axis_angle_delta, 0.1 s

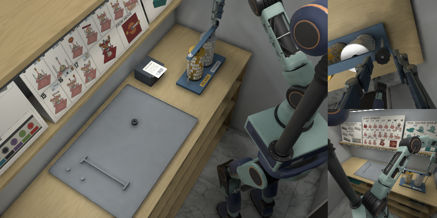R 650 21 268, 0 -1 -100, 54 -84 1, 42. Base. Camera -438 731 1252, 55 -22 -81, -37 -93 0

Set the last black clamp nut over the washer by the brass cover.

position: -0.9 1.2 2.7; rotation: 0.00 0.00 1.00 2.5
base: 0.0 0.0 0.0
